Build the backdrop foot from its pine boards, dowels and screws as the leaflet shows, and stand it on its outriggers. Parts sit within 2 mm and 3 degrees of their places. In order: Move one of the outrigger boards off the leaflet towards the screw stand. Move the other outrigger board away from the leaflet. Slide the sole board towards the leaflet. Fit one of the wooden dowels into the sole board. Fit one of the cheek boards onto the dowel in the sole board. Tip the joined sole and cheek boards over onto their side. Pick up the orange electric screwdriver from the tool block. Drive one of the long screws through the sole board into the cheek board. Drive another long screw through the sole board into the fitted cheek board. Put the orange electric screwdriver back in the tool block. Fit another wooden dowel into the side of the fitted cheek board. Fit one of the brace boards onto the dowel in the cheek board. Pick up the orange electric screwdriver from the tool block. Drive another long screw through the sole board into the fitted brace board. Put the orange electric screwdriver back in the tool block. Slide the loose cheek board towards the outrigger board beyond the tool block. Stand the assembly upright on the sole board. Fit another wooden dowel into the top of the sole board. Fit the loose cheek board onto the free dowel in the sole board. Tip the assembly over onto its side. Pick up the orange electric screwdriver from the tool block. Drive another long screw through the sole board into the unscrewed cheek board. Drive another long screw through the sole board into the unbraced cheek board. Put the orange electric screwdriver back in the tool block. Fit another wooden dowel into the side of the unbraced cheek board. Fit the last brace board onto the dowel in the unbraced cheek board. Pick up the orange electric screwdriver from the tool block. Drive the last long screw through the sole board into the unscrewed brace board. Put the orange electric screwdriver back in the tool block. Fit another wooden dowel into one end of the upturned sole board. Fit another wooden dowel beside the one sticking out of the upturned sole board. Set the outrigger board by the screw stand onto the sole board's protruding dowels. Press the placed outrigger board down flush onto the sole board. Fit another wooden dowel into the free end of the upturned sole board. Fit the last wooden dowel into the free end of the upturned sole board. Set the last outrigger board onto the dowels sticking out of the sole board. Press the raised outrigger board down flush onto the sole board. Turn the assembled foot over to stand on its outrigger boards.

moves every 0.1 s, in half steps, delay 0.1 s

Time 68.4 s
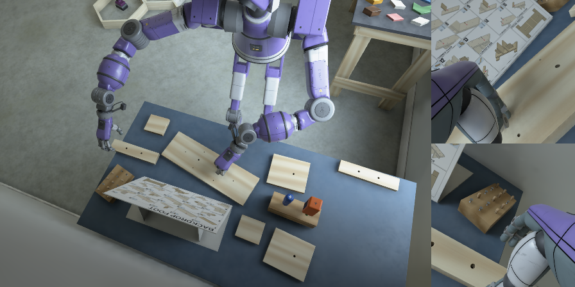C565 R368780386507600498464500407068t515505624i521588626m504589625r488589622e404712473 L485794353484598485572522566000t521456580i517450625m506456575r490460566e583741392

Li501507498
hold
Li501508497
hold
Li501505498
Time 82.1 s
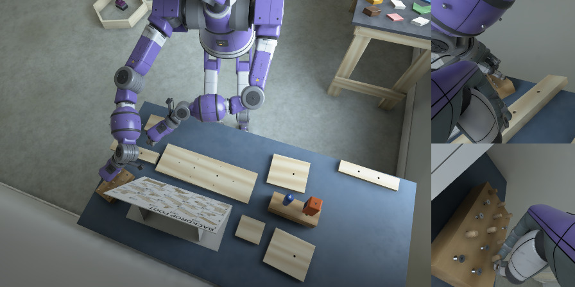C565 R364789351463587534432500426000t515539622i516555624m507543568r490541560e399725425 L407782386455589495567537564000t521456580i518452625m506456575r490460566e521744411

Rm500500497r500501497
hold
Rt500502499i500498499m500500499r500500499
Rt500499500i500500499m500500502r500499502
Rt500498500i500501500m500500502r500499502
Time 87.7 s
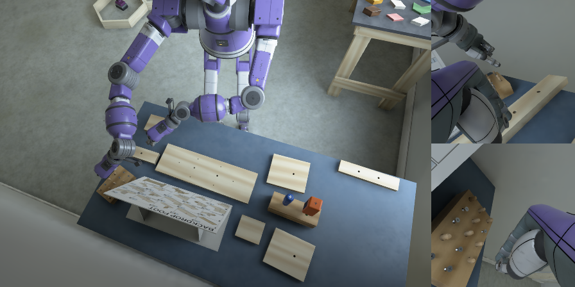C565 R365777350463587534432500426000t512541624i517550625m506544565r490542558e394720427 L407782386455589495567537564000t521456580i518452625m506456575r490460566e521744411

Rt503504499i501495498m500501498r500501498
Rt503502499i500497499m500500501r500500501
Ri501497499m500499503r500499502
R502500499500498500500t503502499i501498499r500499503
R500500497501492502500t502498500i500503500m500499504r500499504
R501500494501486502500t502492501i499510501m500500506r500499505
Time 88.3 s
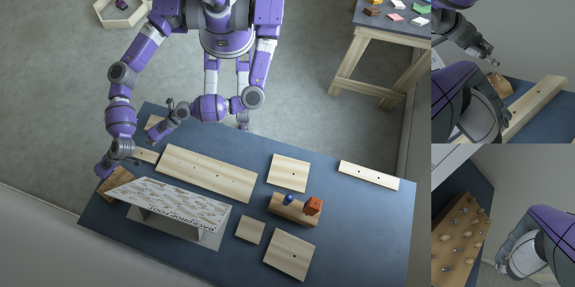C565 R365776350463587533433500425000t513540623i518551625m506544566r490542558e394720427 L407782386455589495567537564000t521456580i518452625m506456575r490460566e521744411

R500502490500476500500t501490501i498513501m500500506r500499506
R500502487500468500500t501492500m500500506r500499505
R499502486500464500500i499505500m500500502e476492521
R499502486500462500500m500500502
R499500486499462498500
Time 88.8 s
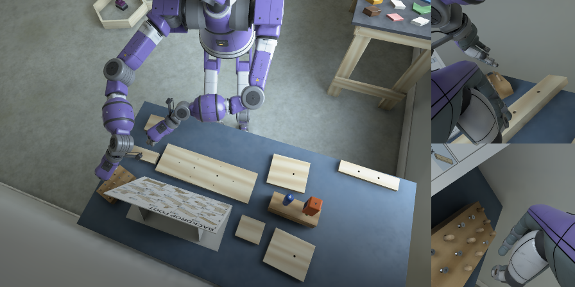C565 R365777346454586522456500410008t515530624i516564626m506544574r490540566e390719431 L407782386455589495567537564000t521456580i518452625m506456575r490460566e521744411

R501502484500462497500i499500500
R498500484500462500500t500500501
R499500486500464500500
R499502486500464500500
R499502486500464500500
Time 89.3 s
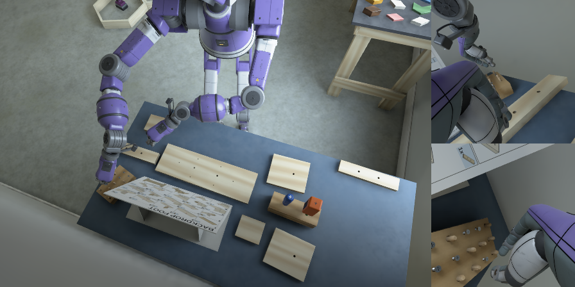C565 R364777341449586504494501400009t515530625i515564626m506544574r490540566e384718436 L407782386455589495567537564000t521456580i518452625m506456575r490460566e521744411

R499502486500464500500
R498500484499462498500
R496500485499462498500
R497502487500464500500
R497504487500466500500
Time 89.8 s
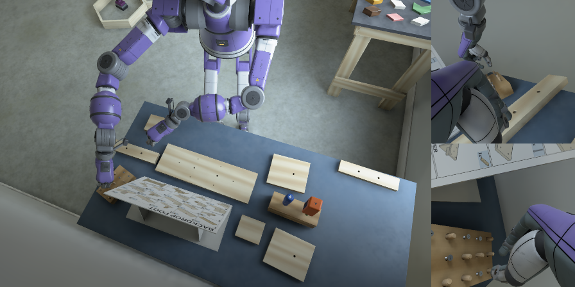C565 R364778337452586486529501404008t515530625i515564626m506544574r490540566e383717438 L407782386455589495567537564000t521456580i518452625m506456575r490460566e521744411

R497506487500468500500
R498514491500476500500
R501522494500486500500
R500520497
R500514500
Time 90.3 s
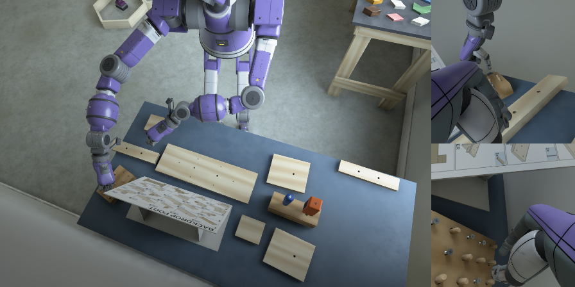C565 R364781334455586477546500411008t515530625i515564626m506544574r490540566e386719435 L407782386455589495567537564000t521456580i518452625m506456575r490460566e521744411

hold
R500502500
hold
hold
R500504500
R503508500
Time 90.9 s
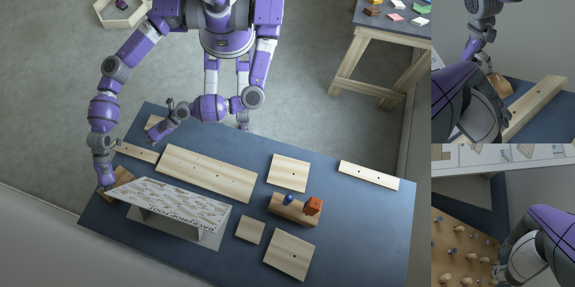C565 R364782334455586477546500411008t515530625i515564626m506544574r490540566e386720435 L407782386455589495567537564000t521456580i518452625m506456575r490460566e521744411

R503514500
R500520500
R500522500
R500522500
R500516500
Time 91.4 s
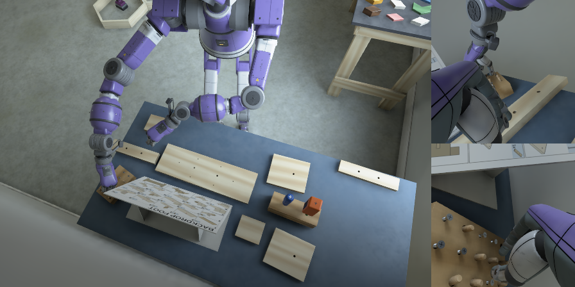C565 R364788334455586477546500411008t515530625i515564626m506544574r490540566e389723434 L407782386455589495567537564000t521456580i518452625m506456575r490460566e521744411

R500510500
hold
hold
hold
R500502500
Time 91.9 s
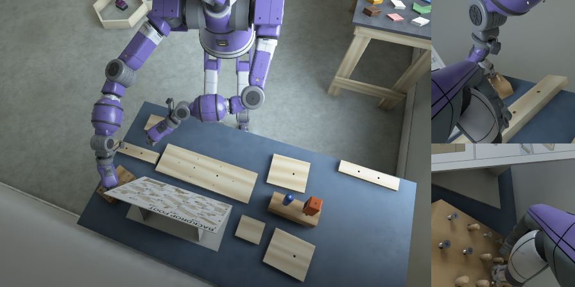C565 R364789334455586477546500411008t515530625i515564626m506544574r490540566e389723433 L407782386455589495567537564000t521456580i518452625m506456575r490460566e521744411

Ri500500499
Ri500499499
hold
Rt500501500i500501500
hold
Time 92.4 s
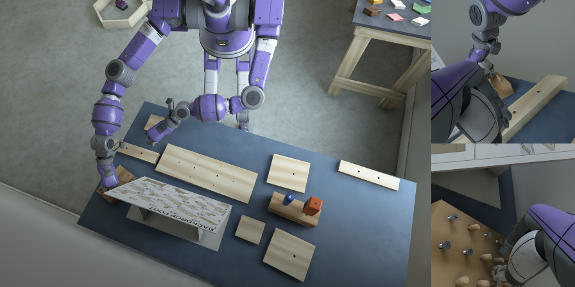C565 R364789334455586477546501411008t515530625i515563625m506544575r490540566e389723433 L407782386455589495567537564000t521456580i518452625m506456575r490460566e521744411

hold
Rt501500500
Ri500500501
hold
Rt501500499
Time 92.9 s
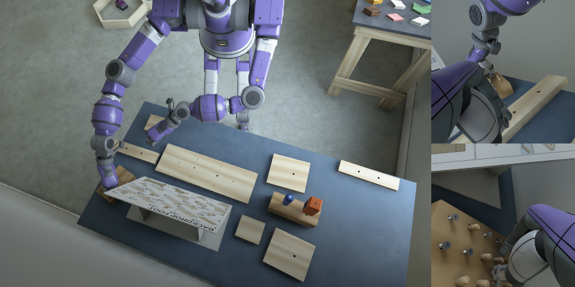C565 R364789334455586477546500411007t515531625i515563626m506544575r490540566e389723433 L407782386455589495567537564000t521456580i518452625m506456575r490460566e521744411

hold
hold
Rt500500501
hold
hold
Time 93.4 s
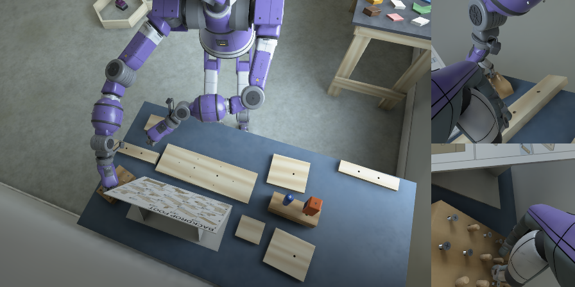C565 R364789334455586477546500411007t515531625i515562626m506544575r490540566e389723433 L407782386455589495567537564000t521456580i518452625m506456575r490460566e521744411

hold
Ri500501499
Ri499501499
Rt499499499
Rt500499499
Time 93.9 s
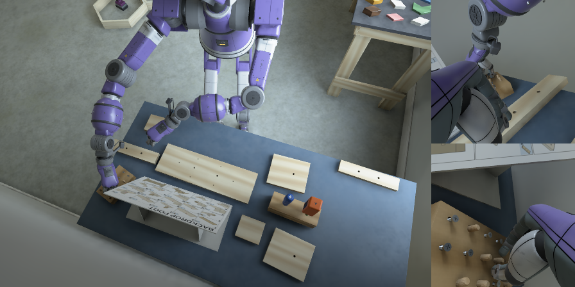C565 R364789334455586477546501411007t515531625i515563625m506544575r490540566e389723433 L407782386455589495567537564000t521456580i518452625m506456575r490460566e521744411

Ri500501501
hold
hold
hold
hold
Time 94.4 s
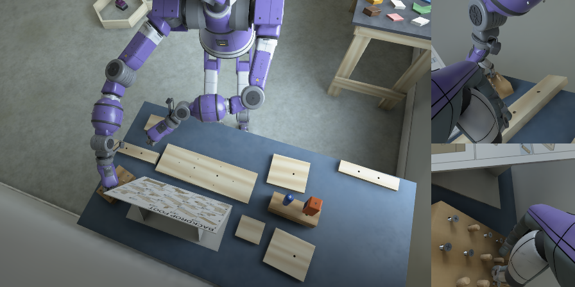C565 R364789334455586477546500411008t515530624i515563626m506544575r490540566e389723433 L407782386455589495567537564000t521456580i518452625m506456575r490460566e521744411

Rt500500501
hold
hold
hold
hold
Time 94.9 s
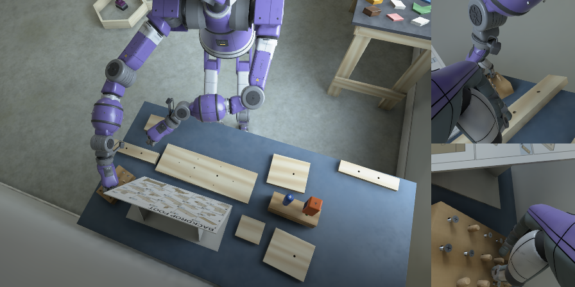C565 R364789334455586477546500411008t515530625i515563626m506544575r490540566e389723433 L407782386455589495567537564000t521456580i518452625m506456575r490460566e521744411

hold
hold
hold
hold
Ri499500500
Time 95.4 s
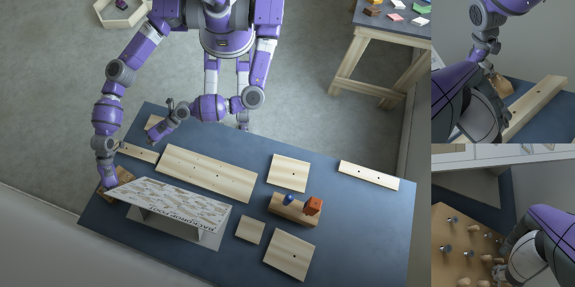C565 R364789334455586477546500411008t515530625i515563626m506544575r490540566e389723433 L407782386455589495567537564000t521456580i518452625m506456575r490460566e521744411

hold
R500502500497500500500
R500502500496500498500e492496506
R498502501493500498500i500501499e492500509
R498504501491500495500e493506513
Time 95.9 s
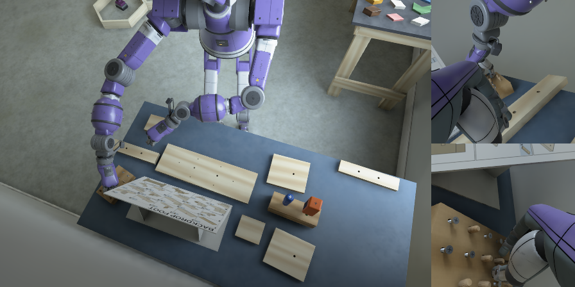C565 R364789334456586475546498411008t514531625i515563626m506544575r490540566e388723434 L407782386455589495567537564000t521456580i518452625m506456575r490460566e521744411

R498504501491500495500t502500500i500501500
R500504503
R498504501497500500500
R498504501
Rt503499500
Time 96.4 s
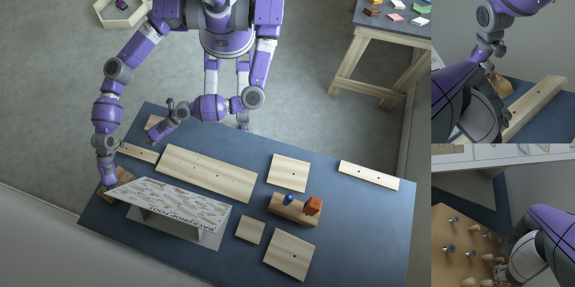C565 R364789334458586470546492411007t514532624i515564625m506544575r490540566e387724436 L407782386455589495567537564000t521456580i518452625m506456575r490460566e521744411

hold
hold
R500504500t504498500
Rt504497501
hold
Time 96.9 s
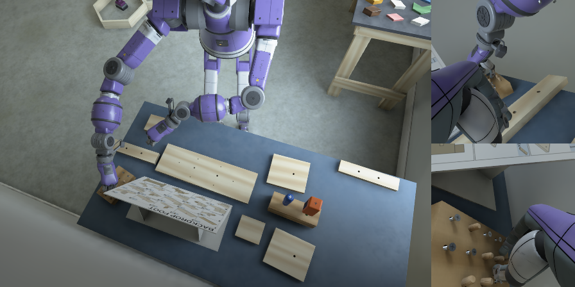C565 R364789334458586470546492411006t515532623i515564625m506544575r490540566e387724436 L407782386455589495567537564000t521456580i518452625m506456575r490460566e521744411

hold
Rt503496501
hold
hold
hold
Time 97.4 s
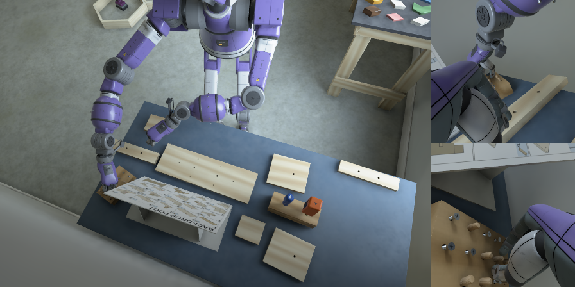C565 R364789334458586470546492411007t515532624i515564625m506544575r490540566e387724436 L408782386455589495567537564000t521456580i518452625m506456575r490460566e521744411

Rt503496501
hold
hold
hold
Rt503496502
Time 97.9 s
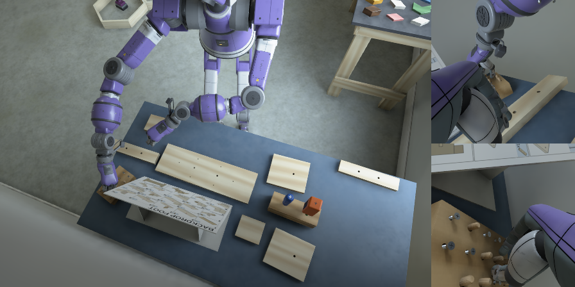C565 R364789334458586470546492411008t515531624i515564625m506544575r490540566e387724436 L408782386455589495567537564000t521456580i518452625m506456575r490460566e521744411

hold
hold
hold
hold
hold
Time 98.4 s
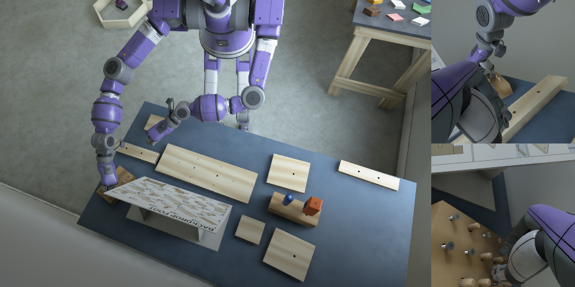C565 R364788334458586470546492411008t515530625i515564625m506544575r490540566e387724436 L408782386455589495567537564000t521456580i518452625m506456575r490460566e521744411

Rt503497500
hold
hold
hold
hold
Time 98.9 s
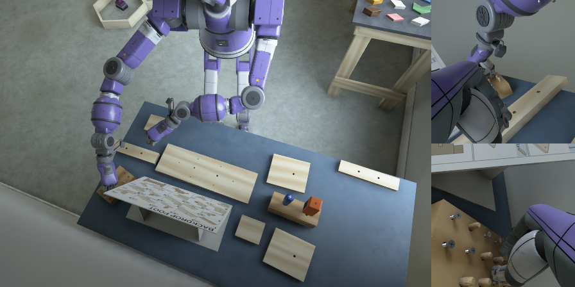C565 R364789334458586470546492411008t515530624i515564625m506544575r490540566e387724436 L408782386455589495567537564000t521456580i518452625m506456575r490460566e521744411

hold
hold
hold
hold
Rt502498501
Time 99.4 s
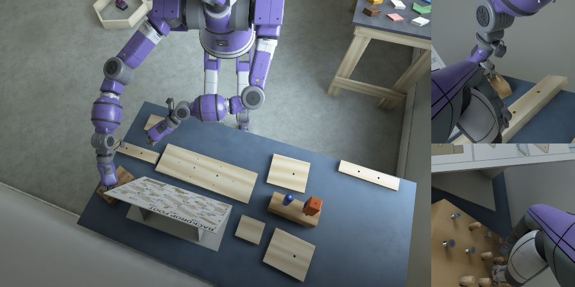C565 R364789334458586470546492411008t515530624i515564625m506544575r490540566e387724436 L408782386455589495567537564000t521456580i518452625m506456575r490460566e521744411

hold
hold
Rt502499500
R500506500506500501500t500505500i500496500
R500504500507500502500
